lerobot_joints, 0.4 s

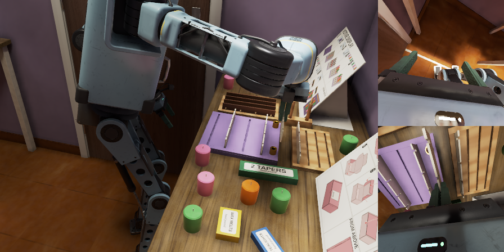R joints 93 50 -96 105 -101 78 -10, 454 -255 912, 1 0 -100, 91 -41 1, 3. L joints -36 8 -10 109 0 -25 3, 138 196 638, 52 -16 -84, -18 -98 7, 110. Torso joints 490. Base. Camera 4 -1076 1447, 14 82 -55, 99 -15 3
{"right_j1.pos": 93.5, "right_j2.pos": 50.0, "right_j3.pos": -95.6, "right_j4.pos": 104.7, "right_j5.pos": -100.9, "right_j6.pos": 78.0, "right_j7.pos": -9.8, "right_grip.pos": 3, "left_j1.pos": -36.2, "left_j2.pos": 8.0, "left_j3.pos": -10.5, "left_j4.pos": 109.0, "left_j5.pos": -0.4, "left_j6.pos": -25.4, "left_j7.pos": 3.0, "left_grip.pos": 100, "t1.pos": 490.5, "forward.pos": 0.0, "left.pos": 0.0, "turn_left.pos": 0.0}

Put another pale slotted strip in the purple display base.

{"right_j1.pos": 89.2, "right_j2.pos": 51.2, "right_j3.pos": -97.6, "right_j4.pos": 120.6, "right_j5.pos": -108.5, "right_j6.pos": 78.8, "right_j7.pos": 6.5, "right_grip.pos": 0, "left_j1.pos": -36.2, "left_j2.pos": 8.0, "left_j3.pos": -10.5, "left_j4.pos": 109.0, "left_j5.pos": -0.5, "left_j6.pos": -25.5, "left_j7.pos": 2.9, "left_grip.pos": 100, "t1.pos": 490.4, "forward.pos": 0.0, "left.pos": 0.0, "turn_left.pos": 0.0}
